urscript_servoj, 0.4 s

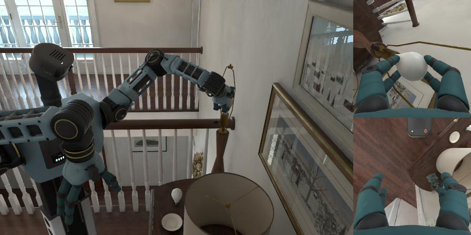R joints 143 18 -124 67 -41 100 128, 494 -128 1474, 0 0 -100, 0 100 0, 112, tips 19 -66 131, 19 66 131, -19 66 131, -19 -66 131. L joints -10 129 9 91 -99 102 106, 403 597 1438, -16 74 -66, -15 64 75, 45, tips 19 29 131, 19 -32 131, -19 -31 131, -19 29 131. Torso joints 929. Camera 951 -326 1973, -58 64 -51, 74 68 1
servoj([2.4939, 0.3112, -2.1576, 1.1690, -0.7072, 1.7455, 2.2400]) # right
rq_move(0) # right
set_thumb([0.019, -0.066, 0.131]) # right
set_index([0.019, 0.066, 0.131]) # right
set_middle([-0.019, 0.066, 0.131]) # right
set_ring([-0.019, -0.066, 0.131]) # right
servoj([-0.1773, 2.2504, 0.1642, 1.5864, -1.7198, 1.7792, 1.8445]) # left
rq_move(153) # left
set_thumb([0.019, 0.029, 0.131]) # left
set_index([0.019, -0.032, 0.131]) # left
set_middle([-0.019, -0.031, 0.131]) # left
set_ring([-0.019, 0.029, 0.131]) # left
set_torso([0.929])

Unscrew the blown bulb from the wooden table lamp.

servoj([2.4969, 0.3139, -2.1568, 1.1745, -0.7057, 1.7456, 2.2425]) # right
servoj([-0.0326, 2.1921, 0.0963, 1.7116, -1.7929, 1.7261, 1.7615]) # left
rq_move(123) # left
set_thumb([0.019, 0.037, 0.131]) # left
set_index([0.019, -0.039, 0.131]) # left
set_middle([-0.019, -0.038, 0.131]) # left
set_ring([-0.019, 0.037, 0.131]) # left
